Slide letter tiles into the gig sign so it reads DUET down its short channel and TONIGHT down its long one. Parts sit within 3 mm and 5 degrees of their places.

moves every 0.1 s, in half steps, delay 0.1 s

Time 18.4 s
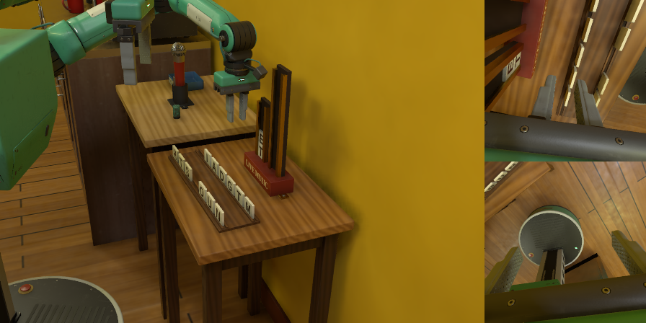C528 R454574469500600500495500400110e395535400 L496635560500600500411500453024e443566634

L460572421500502500500
L464570423500504500500
L468568425500506500500e534524438
L474562431497506500500e530524439
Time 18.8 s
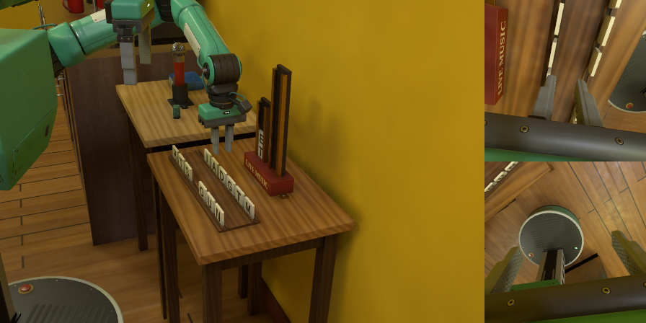C528 R454574469500600500495500400110e395535400 L489649545500600501411500454024e450571623

L479556437497504500500
L480546449500504500500
L484536459500504500500
L490524472
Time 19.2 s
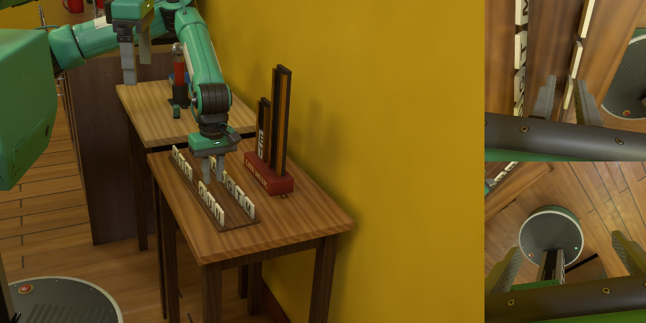C528 R454574469500600500495500400110e395535400 L483662530500600500409500458024e456576611

hold
hold
hold
hold
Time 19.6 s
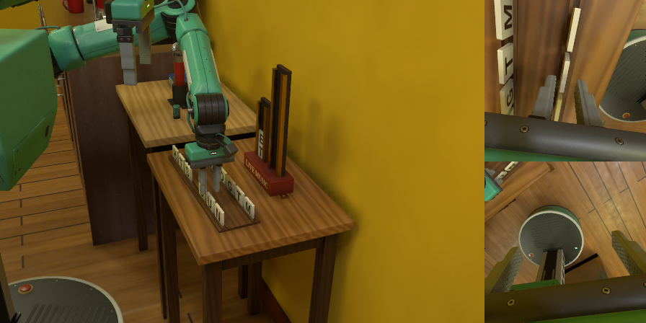C528 R454574469500600500495500400110e395535400 L482666525499600500409500459024e457578608

hold
L498498504
hold
hold
hold
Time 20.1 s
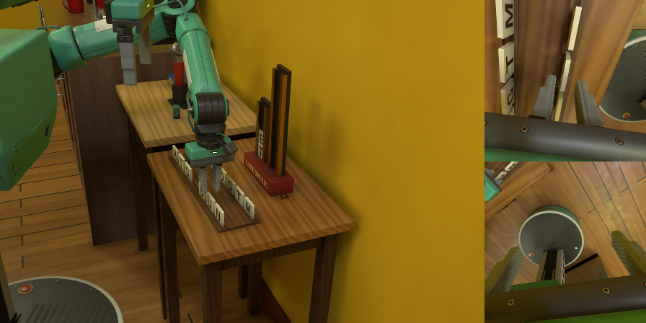C528 R454574469500600500495500400110e395535400 L482666526500600500409500459024e457577608

L498508501
L500518500500498500500
L500524500
L500524500
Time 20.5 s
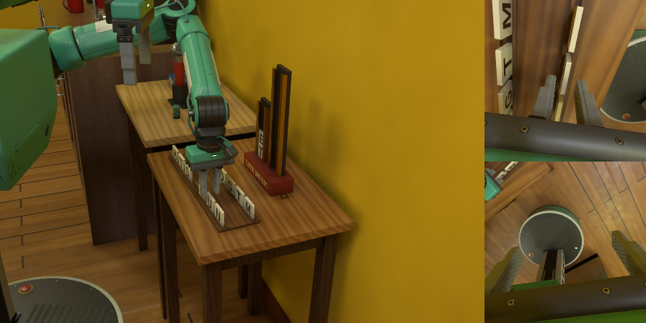C528 R454574469500600500495500400110e395535400 L482669525499600500409500458024e457579608

L498518501
L497512503499500498476
hold
L498500501
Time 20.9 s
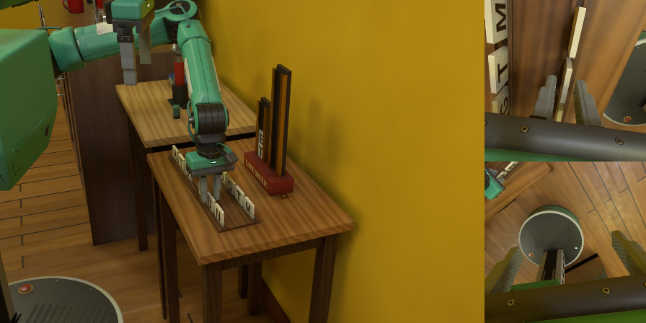C528 R454574469500600500495500400110e395535400 L482673525500600500409500458011e458581607

hold
hold
L498490501
L498480501
L498468501
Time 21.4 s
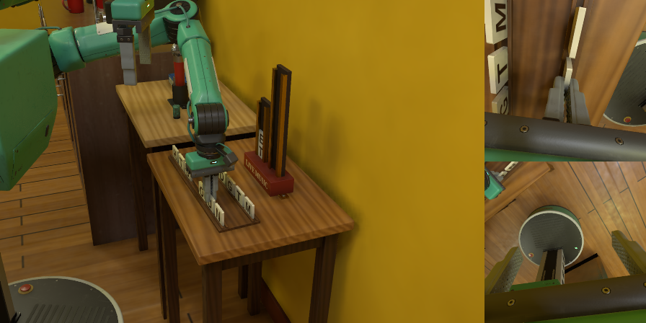C528 R454574469500600500495500400110e395535400 L482672525500600500409500458005e458581607

L500456503
L503442510500498500500
L510434521
L515426537501496502500e482464531
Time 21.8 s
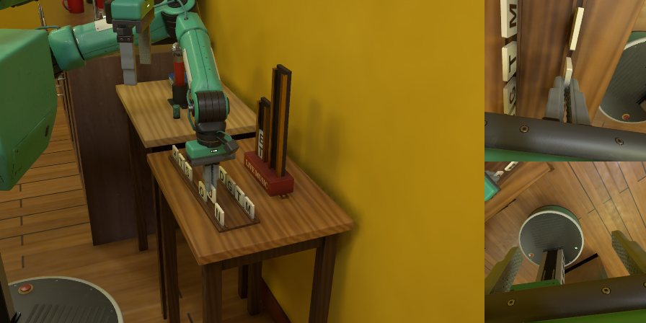C528 R454574469500600500495500400110e395535400 L483664526500600500409500458005e456577609

L521420553501494502500e477462540
L522418567500494500500e471466553
L526418578500494500500e468472561
L529418588500494500500e465474564
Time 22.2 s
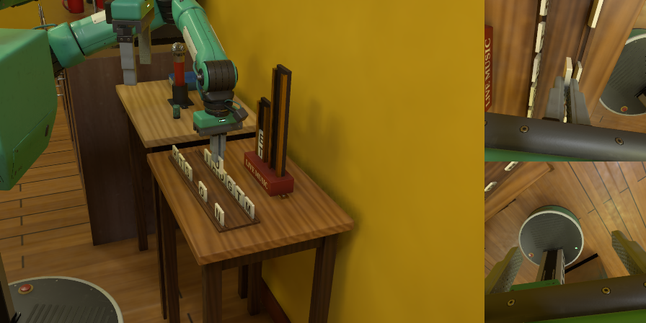C528 R454574469500600500495500400110e395535400 L487647536500600500411500454005e451569619

L533420592
L540426594
L544432593
L549438590502504499500
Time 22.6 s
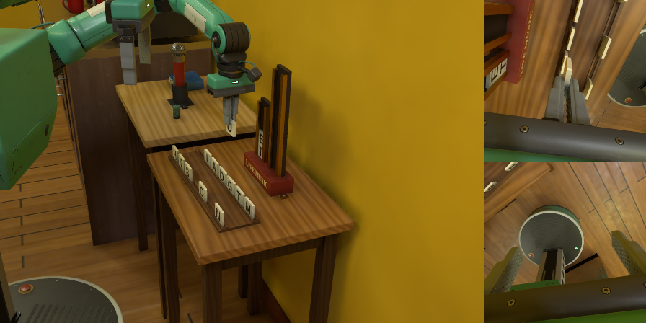C528 R454574469500600500495500400110e395535400 L495631555500600500412499452005e443564632

L552448581502508499500
L555460569502510499500
L556472560500512500500e503504497
L550486547500512500500e508504491
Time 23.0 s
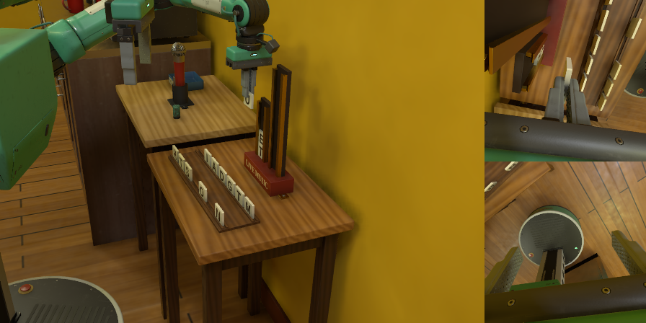C528 R454574469500600500495500400110e395535400 L506620573500600500410500456005e440564638

L539496535502510499500
L521500519502506499500
hold
hold
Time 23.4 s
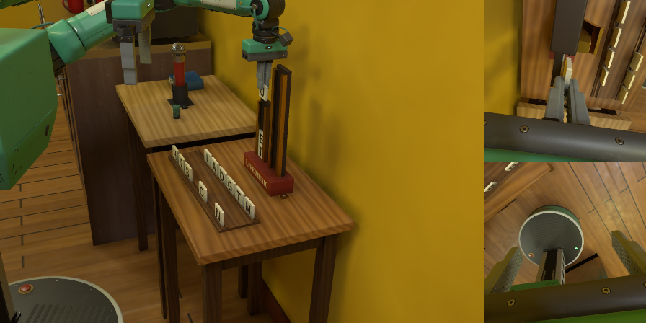C528 R454574469500600500495500400110e395535400 L515618581499600500407500463005e441565637

hold
hold
hold
L499498498
hold
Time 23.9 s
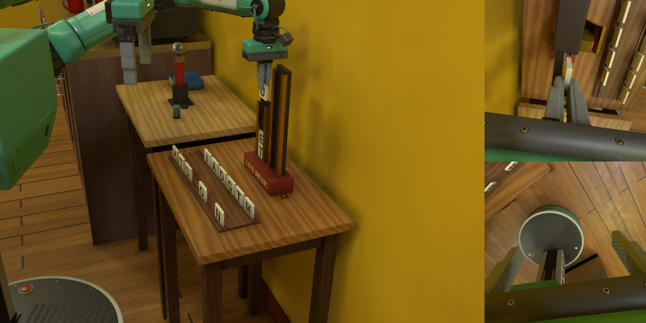C528 R454574469500600500495500400110e395535400 L515618581500600500407500463005e441565637

L499498498
hold
hold
L496506501
L495514504500498500500
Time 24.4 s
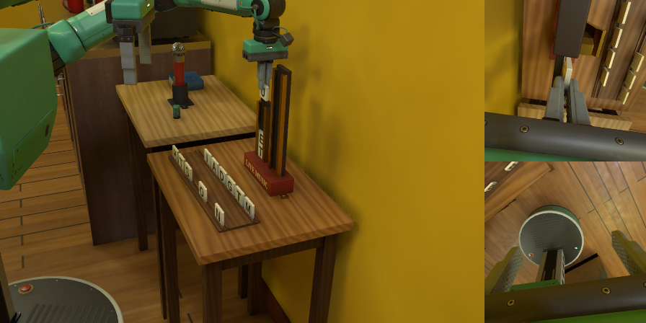C528 R454574469500600500495500400110e395535400 L515618580500600500407500463005e441565637

L497518503
L498520501
L498520501
L498520501
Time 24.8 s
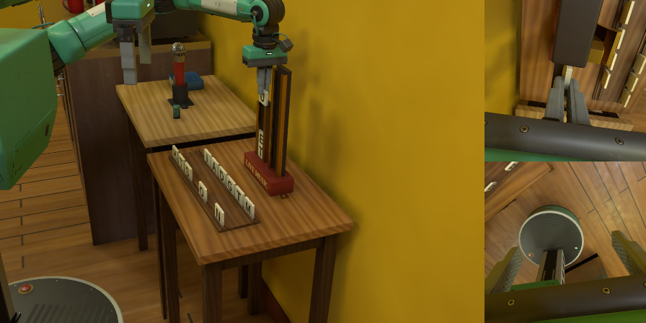C528 R454574469500600500495500400110e395535400 L515623581500600500407500462005e441567638

L497516500
L497514503
L497506503
hold
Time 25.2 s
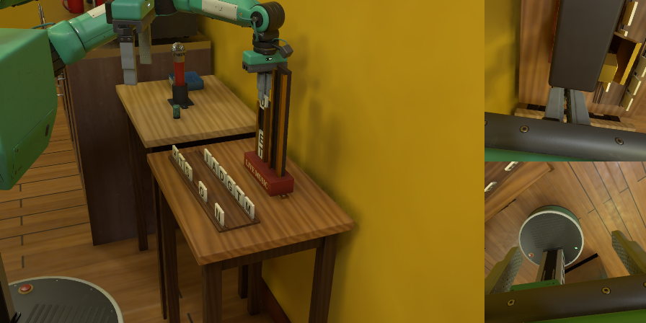C528 R454574469500600500495500400110e395535400 L515626581500600500407500462005e442568638

hold
hold
L497498503500500500519
hold
hold
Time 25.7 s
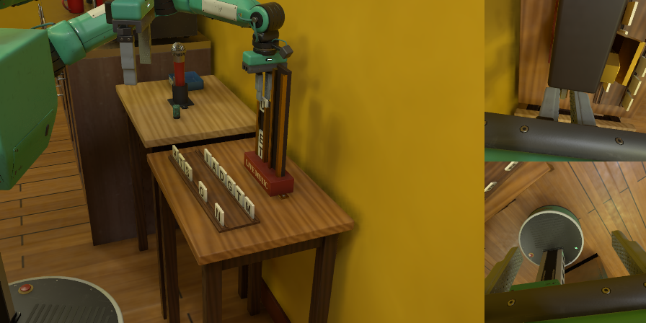C528 R454574469500600500495500400110e395535400 L515626581500600500407500462023e442568639

hold
L499492498
L497482500
L492478496
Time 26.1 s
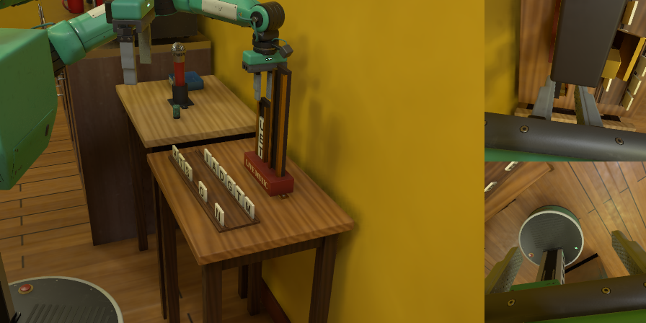C528 R454574469500600500495500400110e395535400 L515625581500600500407500462024e442568639

L481482490
L469492482
L460502477
L456518472
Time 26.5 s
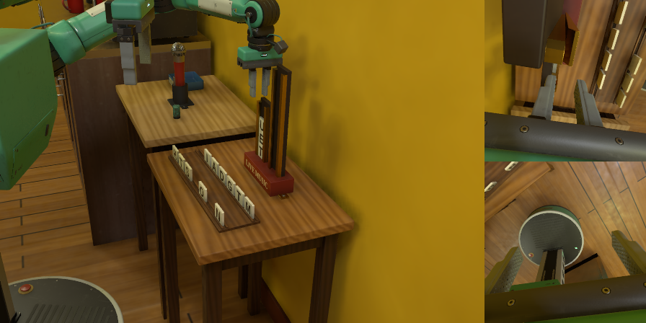C528 R454574469500600500495500400110e395535400 L512623579500600500407500462024e441567639

L456534469
L456550469500498500500e503508500
L457562468e506512498
L459572469e512520495
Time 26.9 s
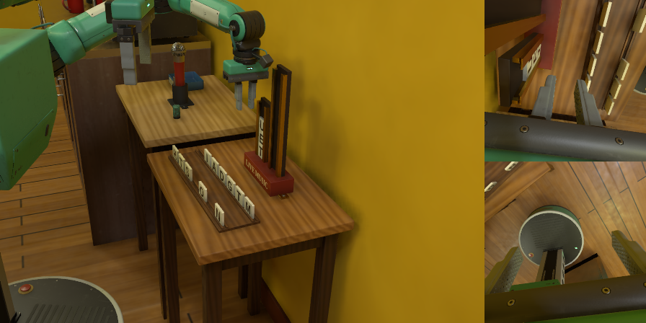C528 R454574469500600500495500400110e395535400 L502631572500600500408500461024e440567641

L462578470500498500500
L463582471
L466582471
L471578475
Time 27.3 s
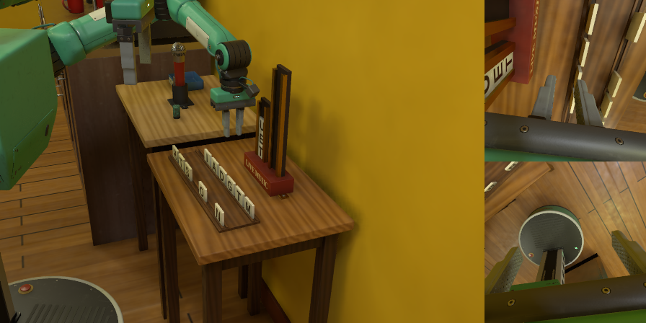C528 R454574469500600500495500400110e395535400 L494649565500600501408500461024e442572640

L476572478500498500500
L480562483e517522483
L483548486
L488530492
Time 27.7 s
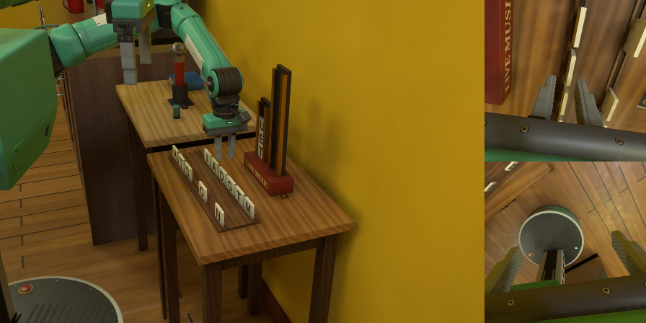C528 R454574469500600500495500400110e395535400 L489664561500600501408500460024e446578637

L495512497
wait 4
L498498501
hold
L498498501
hold
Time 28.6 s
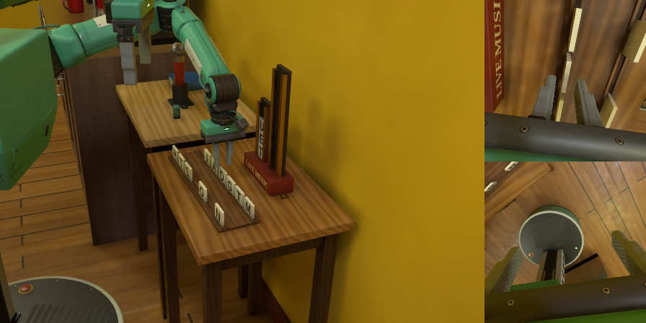C528 R454574469500600500495500400110e395535400 L489666560500600501408500460024e447580637

hold
L498508501500498500500
L496516501500496500500
L496524501
L497524500
L498520501
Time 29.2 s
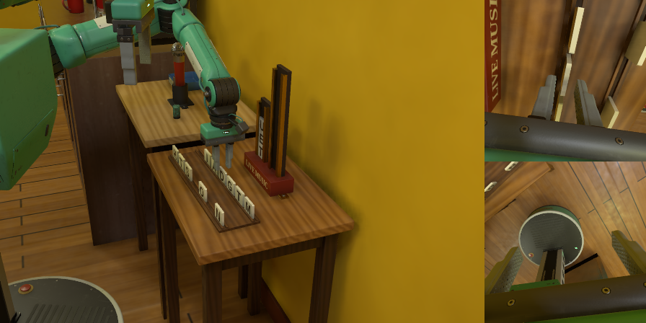C528 R454574469500600500495500400110e395535400 L488670560500600501409500458024e447581636

L498512501500500500476
hold
hold
hold
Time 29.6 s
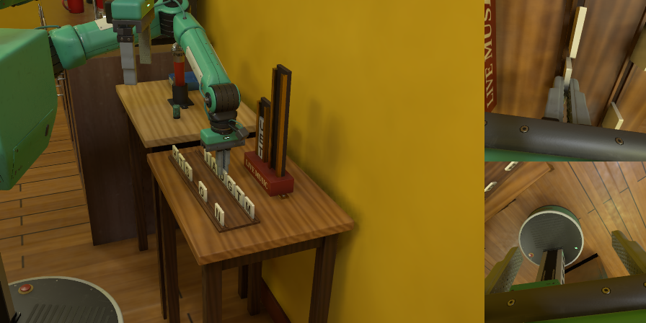C528 R454574469500600500495500400110e395535400 L488673560500600501409500458005e448583636

hold
L499490498
L499482498
L498468501
L500454503
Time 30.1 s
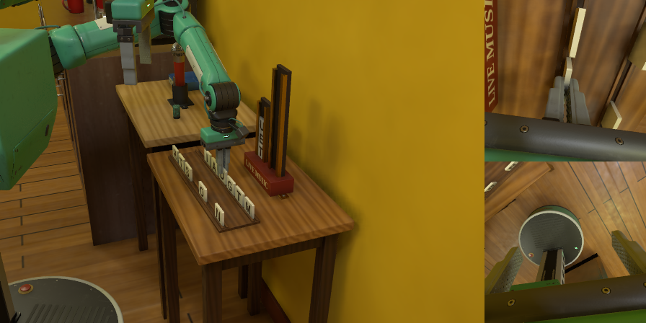C528 R454574469500600500495500400110e395535400 L489672560500600501409500458005e448582636

L508434506e490470503
L516416513e485464507
L525402518500502500500e482462510
L532394526e482464507
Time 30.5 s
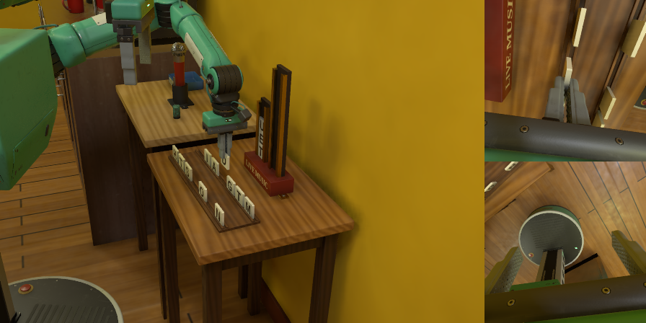C528 R454574469500600500495500400110e395535400 L490661561500600500409500458005e445576638

L540388532500504500500e483462504
L545388538
L547396541500502500500
L549408543500502500500
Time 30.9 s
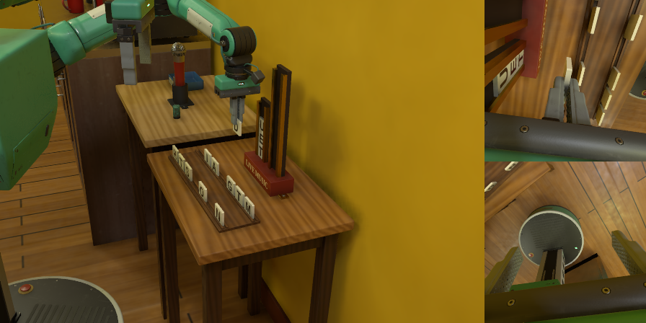C528 R454573469500600500495500400110e395535400 L499635568500600500408500460005e441568640

L550426541500504500500
L548444538
L544470534502502499500
L537490529
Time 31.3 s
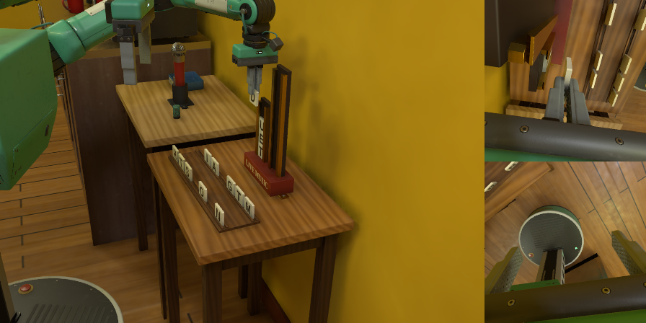C528 R454574469500600500495500400110e395535400 L508620576499600500407499462005e440565639

L523502518
hold
hold
hold
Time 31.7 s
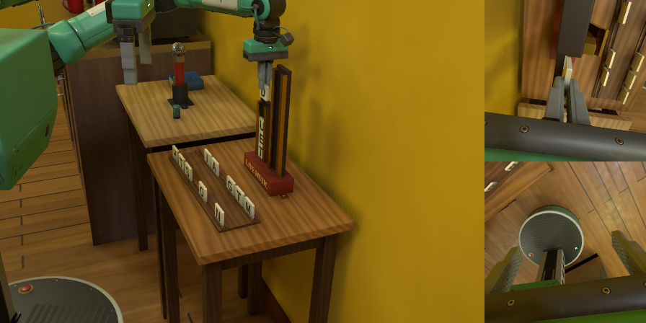C528 R454574469500600500495500400110e395535400 L515618581500600500407500463005e441566637

hold
L497506503
L495514504
L497518503
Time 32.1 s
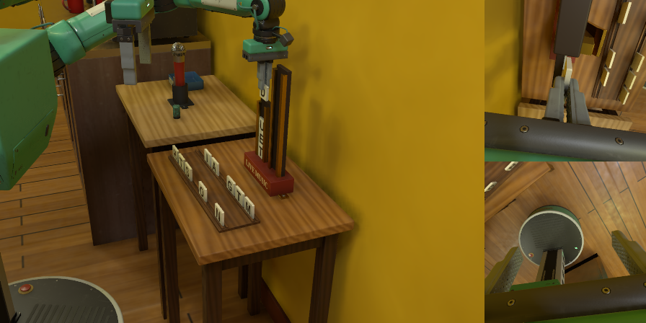C528 R454574469500600500495500400110e395535400 L515619581500600500407500463005e441566637

L498518501e505504496
L497520500
L497520500
L498518501
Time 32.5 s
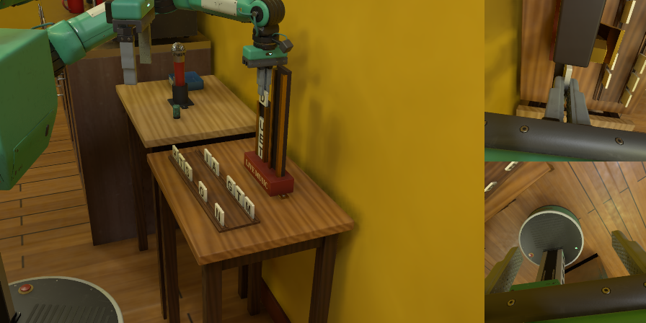C528 R454574469500600500495500400110e395535400 L515623581500600500407500463005e441567638

L497516503
hold
hold
hold
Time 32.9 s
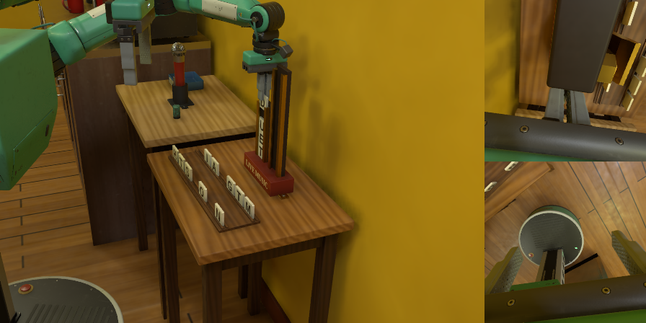C528 R454574469500600500495500400110e395535400 L515626581500600500407500463005e442568638

L497498503500500500519
hold
hold
L498498501
L498492501
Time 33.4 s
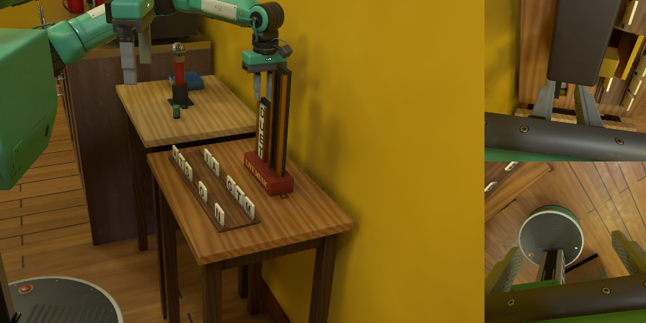C528 R454574469500600500495500400110e395535400 L515626581500600500407500463024e442568639

L497484500
L489478499
L475482498
L459492498
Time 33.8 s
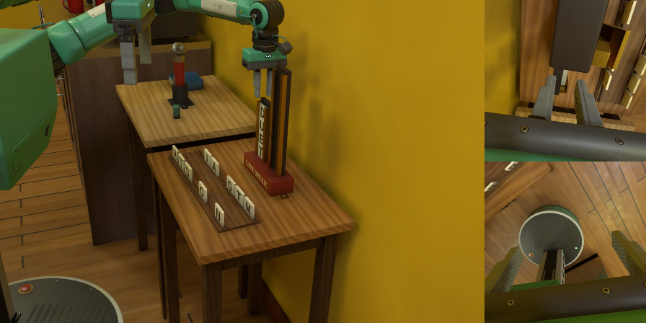C528 R454574469500600500495500400110e395535400 L514623581500600500407500463024e441567639

L445506497
L432522497500498500500
L424536496e474502535
L418552496
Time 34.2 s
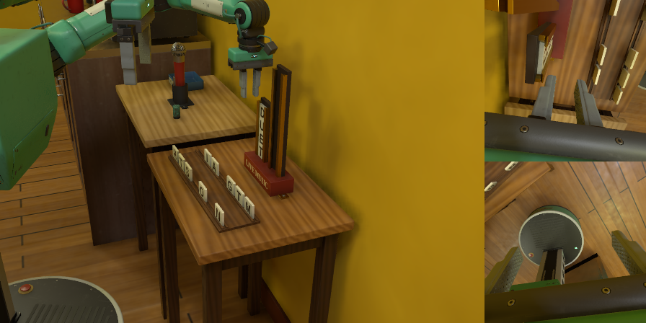C528 R454574469500600500495500400110e395535400 L504625580500600500407500462024e437567645

L412562495
L411572496500498503500
L411578496
L412580498500498500500
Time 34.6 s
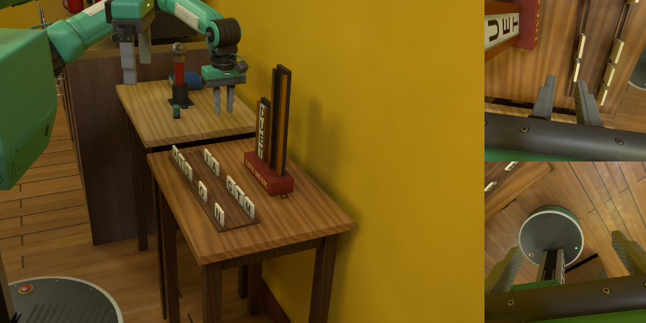C528 R454574469500600500495500400110e395535400 L486638579500600500408500461024e431570653

L415580498500498500500e488526523
L422576497e493522516
L432570497
L442558496500498500500
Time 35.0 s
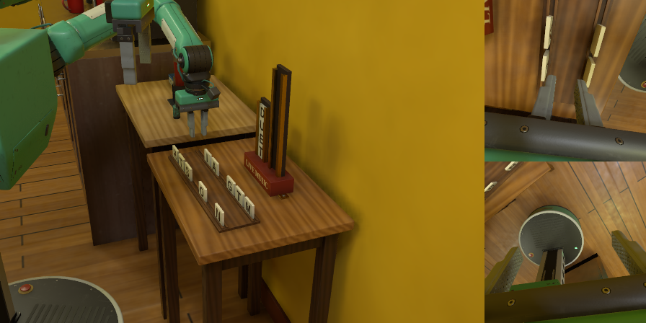C528 R454573469500600500495500400110e395535400 L468655579500600500408500460024e428576659

L453546497
L469530500
L484514500
hold
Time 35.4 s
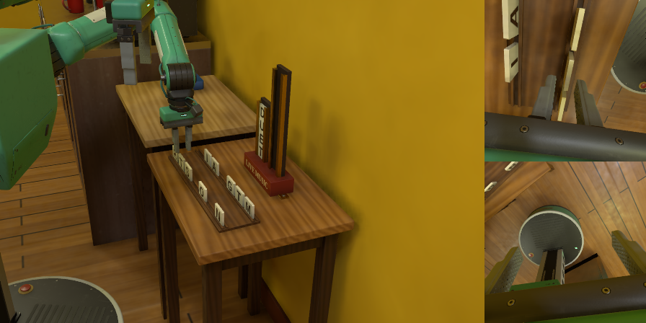C528 R454574469500600500495500400110e395535400 L459666579500600501409500459024e428580660

hold
hold
L499506498
L499516496500498500500
L497524497
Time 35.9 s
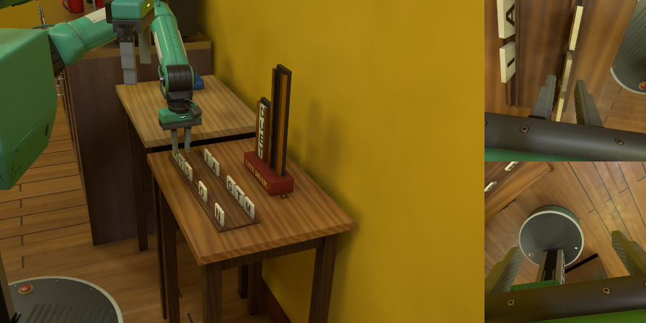C528 R454574469500600500495500400110e395535400 L458667579500600500409500459024e428581660

L499526498
L498520501
L498512501500500500476
Le503498497
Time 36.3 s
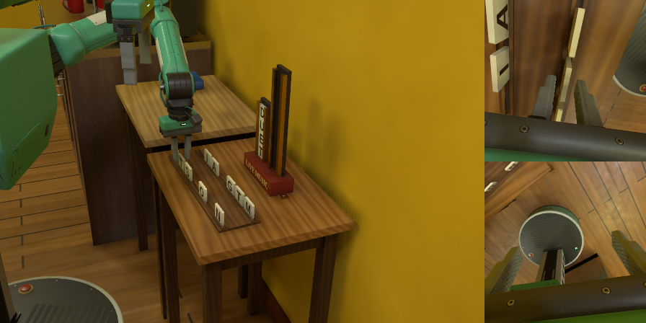C528 R454574469500600500495500400110e395535400 L458672578500600501409500458024e430583659

hold
hold
L499496498
L499490498
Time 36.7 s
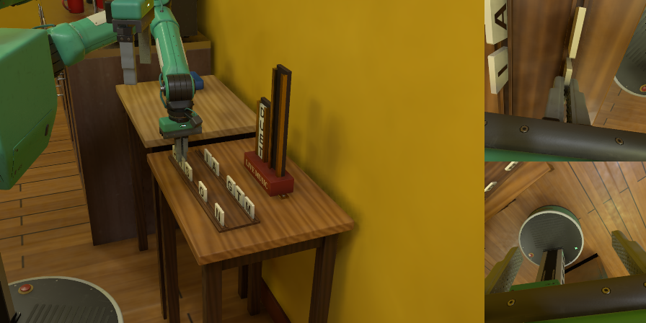C528 R454574469500600500495500400110e395535400 L458673578500600501409500459005e430583659

L500482500
L498468501
L500454500
L510436499
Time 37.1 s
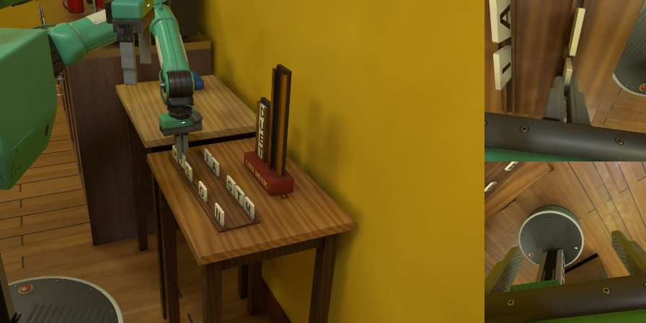C528 R454574469500600500495500400110e395535400 L458669578500600501409500459005e429582660

L521420500e487464500
L536406496e494458490
L548394489e502456480
L558388485e508456472
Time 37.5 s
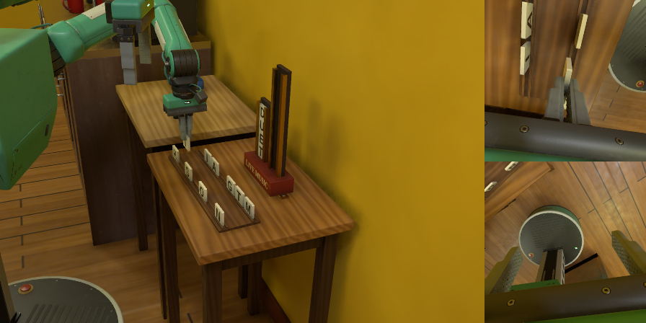C528 R454574469500600500495500400110e395535400 L463653578500600500409500458005e427575660

L566386482500502500500e513456468
L571386479e519456458
L574388477500502500500e526458450
L578392474502502499500e529460442
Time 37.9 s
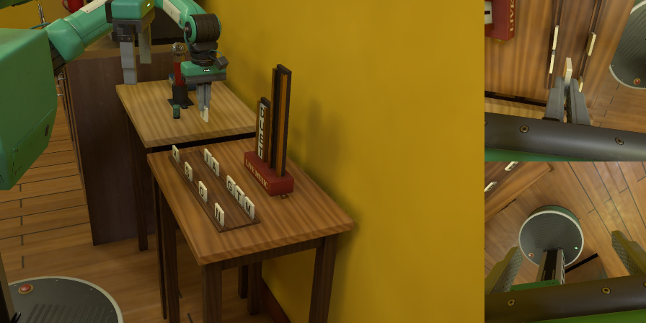C528 R454573469500600500495500400110e395535400 L477629574499600500409499459005e429565653

L582394473500502497500e531462435
L583398472500502497500e535466426
L586402472500502500500e537470420
L587412469500502500500
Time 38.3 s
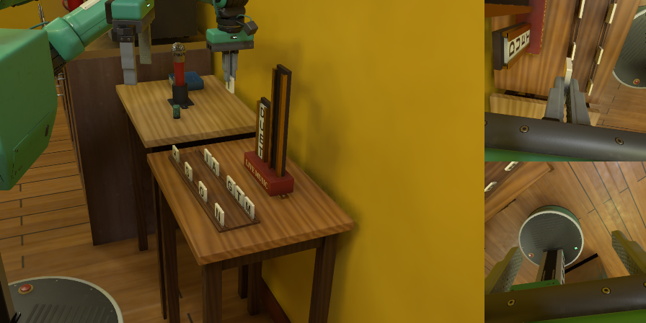C528 R454574469500600500495500400110e395535400 L495607569500600500408500461005e435557640

L586424472500502497500
L580440475500502497500
L573456478
L561482483502502499500
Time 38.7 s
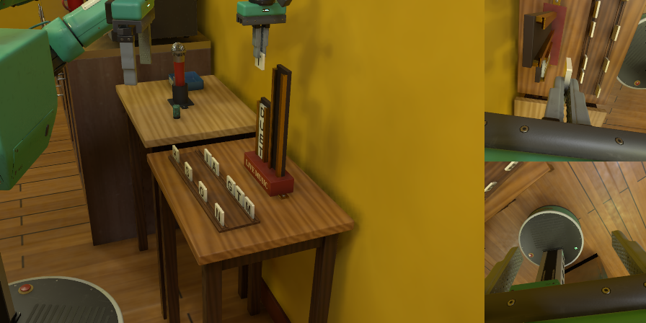C528 R454574469500600500495500400110e395535400 L511591563499600500407499462005e443553621

L548500489
L526504497
L507502502
hold
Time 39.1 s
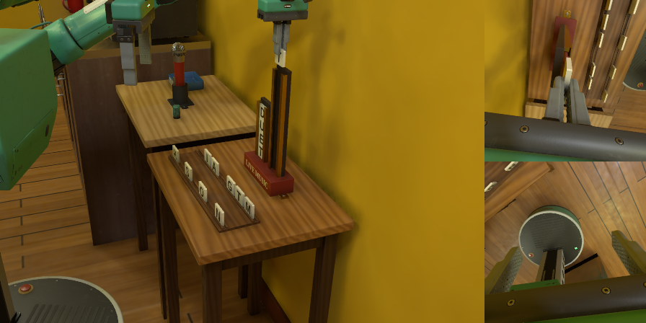C528 R454574469500600500495500400110e395535400 L523588559499600501407499463005e448554609

hold
hold
hold
L497506500
